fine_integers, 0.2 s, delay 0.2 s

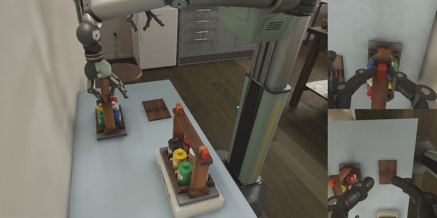R 455 -261 365, 0 -1 -100, -100 -4 0, 25, tips 0 -22 145, 23 103 129, 0 20 146, -23 102 129. L 661 52 205, -7 3 -100, 100 0 -7, 8, tips 0 13 144, 23 -78 145, 0 -13 146, -23 -78 145. Base. Camera 646 821 657, -23 -79 -57, -96 27 0
45499,-26086,36521,22608,-21687,34,2504,0,-2229,14453,2303,10252,12905,0,2045,14630,-2303,10249,12933,66104,5155,20534,-21776,-21657,446,829,0,1273,14421,2303,-7772,14547,0,-1326,14618,-2303,-7829,14503,0,0,0

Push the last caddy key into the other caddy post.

45512,-26106,36507,22601,-21678,48,2503,0,-2156,14445,2303,10195,12969,0,2054,14625,-2303,10191,12947,66106,5166,20447,-21770,-21657,450,1140,0,1443,14426,2303,-7830,14468,0,-1426,14618,-2303,-7796,14517,1,5,0
